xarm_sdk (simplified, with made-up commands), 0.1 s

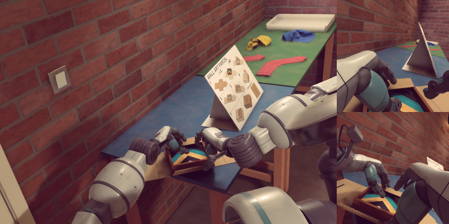R 712 139 95, 47 29 -83, 87 -2 49, 63, tips 23 0 153, 22 112 155, 8 55 93. L 830 184 67, 18 -67 -72, -96 2 -26, 39, tips 21 -29 153, 30 -87 155, 6 -90 156. Base. Camera -302 391 847, 87 -13 -47, -22 -97 -13
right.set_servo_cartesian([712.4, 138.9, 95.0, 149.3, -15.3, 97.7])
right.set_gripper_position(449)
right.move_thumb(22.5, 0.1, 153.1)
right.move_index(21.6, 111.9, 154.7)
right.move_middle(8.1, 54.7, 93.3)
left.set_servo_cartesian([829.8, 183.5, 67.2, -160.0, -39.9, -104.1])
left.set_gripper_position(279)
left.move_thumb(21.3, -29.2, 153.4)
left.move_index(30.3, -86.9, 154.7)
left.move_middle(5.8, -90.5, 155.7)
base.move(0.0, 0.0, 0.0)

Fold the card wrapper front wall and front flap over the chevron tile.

right.set_servo_cartesian([747.2, 129.6, 104.5, 154.4, -23.5, 96.8])
right.set_gripper_position(330)
right.move_thumb(20.5, 6.7, 153.6)
right.move_index(21.6, 112.0, 154.7)
right.move_middle(8.1, 54.3, 93.2)
left.set_servo_cartesian([830.0, 183.8, 53.5, -162.7, -40.1, -102.3])
left.set_gripper_position(270)
left.move_thumb(21.4, -29.1, 153.4)
left.move_index(30.3, -87.0, 154.7)
left.move_middle(3.8, -86.0, 156.2)
